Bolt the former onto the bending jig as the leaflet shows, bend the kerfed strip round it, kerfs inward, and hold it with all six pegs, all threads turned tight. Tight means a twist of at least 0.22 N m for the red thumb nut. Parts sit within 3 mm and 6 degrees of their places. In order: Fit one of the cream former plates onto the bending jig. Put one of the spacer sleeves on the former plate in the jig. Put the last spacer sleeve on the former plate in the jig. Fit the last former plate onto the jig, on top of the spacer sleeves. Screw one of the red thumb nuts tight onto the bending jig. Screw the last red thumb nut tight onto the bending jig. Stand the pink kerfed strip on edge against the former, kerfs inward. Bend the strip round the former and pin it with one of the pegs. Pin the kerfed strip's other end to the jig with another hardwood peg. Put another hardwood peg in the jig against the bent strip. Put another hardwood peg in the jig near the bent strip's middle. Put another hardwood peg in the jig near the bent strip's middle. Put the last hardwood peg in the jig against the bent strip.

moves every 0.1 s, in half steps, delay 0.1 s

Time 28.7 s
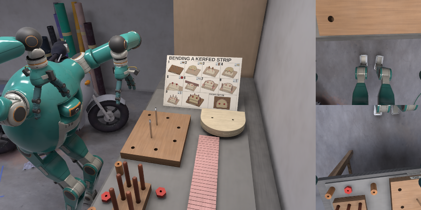C533 R398606422499600500533500594126t500425646i512574647m488574647e338565382 L454630478500600500467499405126t500575645i512426647m488426647e461588551

hold
R499492501e487484512 L500492500e503504497
R496474501499500499500e465450536 L499472501500500497500e502502493
R496456501499500496500e450422555 L496454501e499492490
R497450500e451410565 L496448501499500499500e495482491
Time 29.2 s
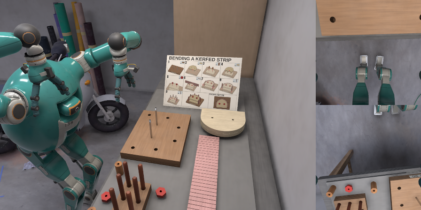C533 R397602422500600499533501595126t500425646i512574647m488574647e335560385 L454625478501600499467500405126t500575645i512426647m488426647e461589551

R500458497e460410568 L500460500e492480494
R506474497e479426550 L504478499501500501500e490486495
R509494497500500503500 L504500499501500504500e497508497
R506506497 L503510497
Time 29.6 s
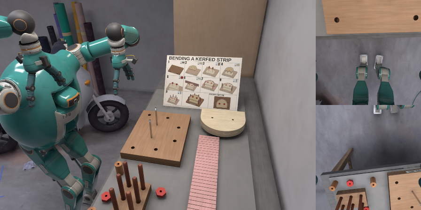C533 R397594422500600499533500595126t500425646i512574647m488574647e326541398 L454617479500600499467500405126t500575645i512426647m488426647e459585549

hold
hold
hold
hold
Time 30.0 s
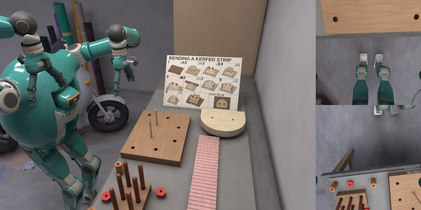C533 R398595422499600500533501595126t500425646i512574647m488574647e327540399 L454619478499600499467499405126t500575645i512426647m488426647e460586549

R501500499
R500498494501502499500
R497494489503502497500
R496492482503500494500e483510485
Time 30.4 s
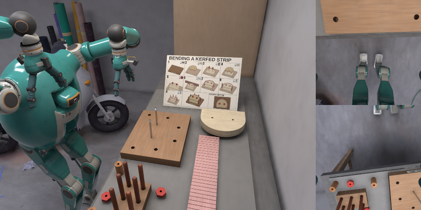C533 R398595421500600500533500594126t500425646i512574647m488574647e327541398 L454619478499600499467499405126t500575645i512426647m488426647e460586549

R496492476504500493500e478514485
R497492470506500492500e475518479
R497492465506500489500e472524474
R495490460507500487500e470528471
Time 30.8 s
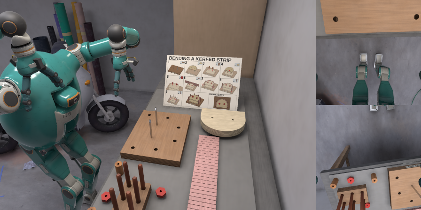C533 R397593415506600504533494594126t500425646i512574647m488574647e323544395 L454619478499600499467499405126t500575645i512426647m488426647e460587549

R494496459510500488500e473534468
R497498456510498488500e474538464
R497502456510496488500e478542460
R500508456512492489500e483548458
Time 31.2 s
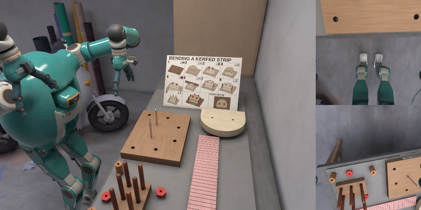C533 R397592406515598513531483594126t500425646i512574647m488574647e317551387 L454619478499600499467499405126t500575645i512426647m488426647e460586549

R504514460512490489500
R510518463512488489500
R515522472512486489500e507556455
R520528478512484492500e518558452
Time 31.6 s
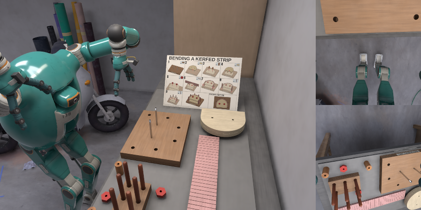C533 R398596398522595524521472594126t500425646i512574647m488574647e314563378 L454619478499600499467499405126t500575645i512426647m488426647e460586549

R526532487510480493500e528554457
R533534497507476493500e538550461
R538536505506474495500e549546465
R541534514503472494500e557542468
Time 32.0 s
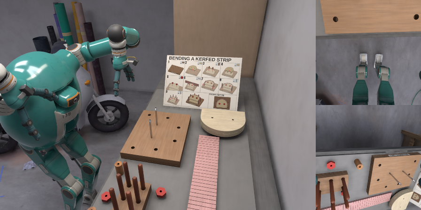C533 R405603397522591534503464593126t500425646i512574647m488574647e321575368 L454619478499600499467499405126t500575645i512426647m488426647e460586549

R543532522499468496500e564532475
R544532530497468497500e568520482
R550528541493464498500e580510488
R548526542490464498500e578502495
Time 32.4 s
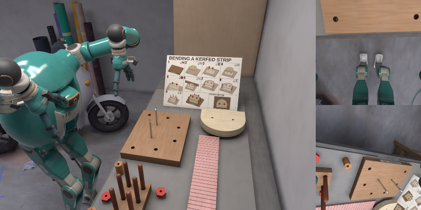C533 R414610403516591539480465591126t500425646i512574647m488574647e334582362 L454619478500600499467499405126t500575645i512426647m488426647e460586549

R541522541489466500500e568492502
R536518541486468500500e569484509
R533516541483470500500e565480513
R529514539482472498500e560478517
